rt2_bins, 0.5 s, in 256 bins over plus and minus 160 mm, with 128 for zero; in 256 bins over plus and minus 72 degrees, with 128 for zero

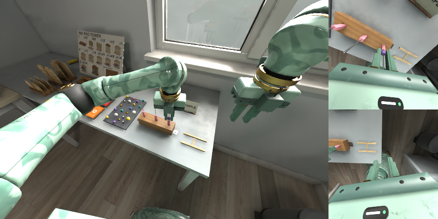R 440 -188 212, 0 1 -100, 0 -100 -1, 26. L 495 32 103, 1 -1 -100, 0 -100 1, 14. Base. Camera 206 11 475, 66 9 -74, 14 -99 0

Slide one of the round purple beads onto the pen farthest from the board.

0 128 128 128 128 128 128 194 127 128 125 128 128 128 188 128 128 128
